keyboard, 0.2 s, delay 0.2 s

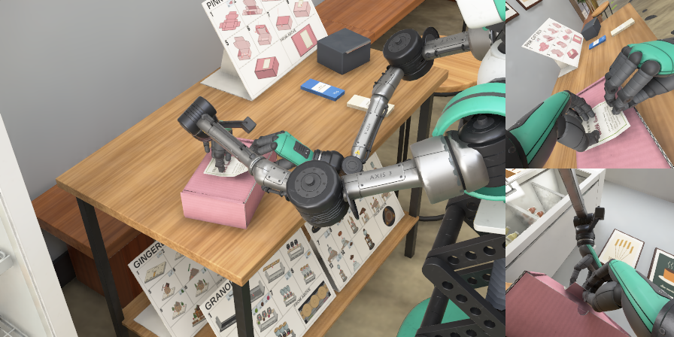R -59 940 1219, -88 43 22, -42 -90 10, 0, tips 15 41 124, 21 53 125, 4 52 125, -12 49 121, -27 51 109. L -125 950 1239, -1 100 1, -20 0 -98, 26, tips 15 -26 124, 21 -67 126, 4 -68 125, -12 -68 121, -28 -70 109. Base. Camera 1040, -4 62 79, 100 6 0

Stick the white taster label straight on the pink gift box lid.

R> middle 0 -1 0 L> f1
